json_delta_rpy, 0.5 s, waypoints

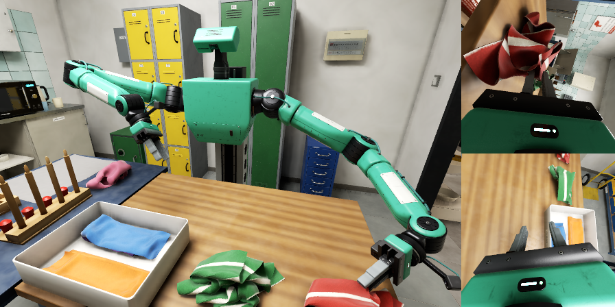R 499 -68 232, 22 61 -76, 92 13 37, 46. L 669 534 56, 60 -72 -34, 21 -27 94, 16. Base. Camera 1081 338 516, -89 -25 -38, -27 96 0

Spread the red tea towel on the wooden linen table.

{"right": {"position": {"x": -0.1, "y": -0.1, "z": 0.0}}, "left": {"position": {"x": -0.8, "y": 1.2, "z": -2.8}, "rotation": {"roll": 0.0, "pitch": -0.3, "yaw": 0.2}, "grip": 0.05}, "base": {"forward": -0.2, "left": 0.0, "turn_left": 0.0}}
